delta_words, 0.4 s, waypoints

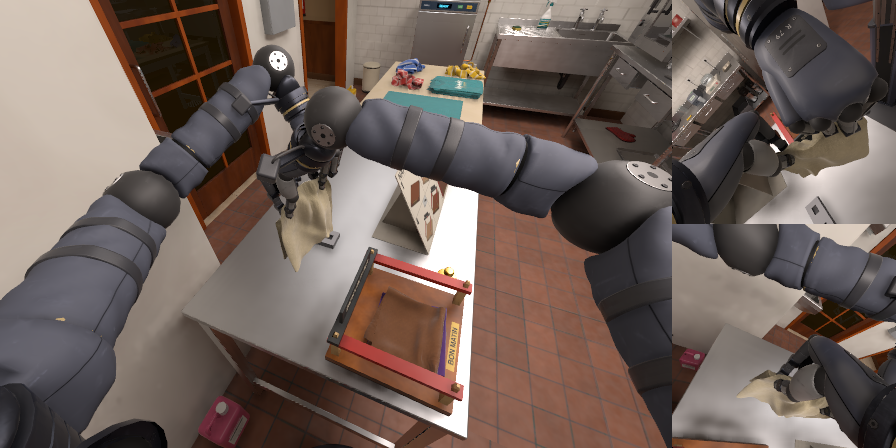R -97 341 379, 0 100 0, -82 0 58, 0, tips 14 37 125, 17 51 125, 7 45 63, -10 43 56, -22 42 51. L -33 342 465, 0 100 0, -82 0 57, 0, tips 15 -37 125, 17 -52 126, 6 -45 62, -10 -43 56, -22 -41 51. Base. Head 14 45. Camera 689, 0 71 71, 100 0 0

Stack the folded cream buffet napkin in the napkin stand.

R right 134 up 15 near 86 ccw 11t503524491i504478490m500500500r500500500l500500500 L right 115 up 16 near 75 ccw 11t502476490i503523490m500500500r500500500l501501501 B500500500
